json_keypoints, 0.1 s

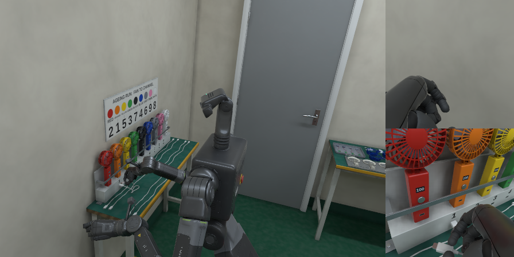R 537 -150 114, 37 31 -87, 66 -75 1, 2, tips 17 34 106, 18 57 108, 6 45 63, -11 43 56, -22 42 51. L 437 248 163, 67 -33 -67, -66 -67 -34, 12, tips 17 -28 107, 17 -66 108, 7 -44 74, -10 -40 66, -22 -40 59. Base. Camera -197 1015 1023, 27 -88 -38, -94 -32 7
{"right": {"points": [491.9, -187.9, 218.6, 529.7, -142.1, 113.7, 544.1, -158.7, 114.0], "thumb": [17.4, 34.1, 106.2], "index": [18.4, 57.4, 107.9], "middle": [6.4, 44.6, 63.0], "ring": [-10.6, 42.9, 56.3], "little": [-22.2, 41.7, 51.0]}, "left": {"points": [356.7, 287.7, 242.9, 426.7, 237.8, 157.7, 447.8, 259.2, 168.5], "thumb": [16.8, -28.0, 106.8], "index": [17.3, -66.3, 107.7], "middle": [6.6, -43.6, 73.8], "ring": [-9.8, -40.3, 66.1], "little": [-21.8, -39.5, 59.1]}, "base": [0.0, 0.0, 0.000]}

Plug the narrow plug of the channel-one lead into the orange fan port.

{"right": {"points": [488.9, -197.7, 218.4, 534.6, -160.8, 113.3, 545.0, -177.9, 113.7], "thumb": [17.5, 37.1, 105.2], "index": [19.4, 52.9, 105.4], "middle": [6.4, 44.6, 63.6], "ring": [-10.6, 42.9, 57.3], "little": [-21.5, 41.8, 51.6]}, "left": {"points": [356.8, 287.7, 242.8, 426.8, 237.8, 157.5, 448.0, 259.2, 168.4], "thumb": [16.8, -28.1, 106.8], "index": [16.9, -66.1, 107.6], "middle": [6.6, -43.7, 73.9], "ring": [-9.8, -40.3, 66.2], "little": [-21.3, -39.5, 58.4]}}
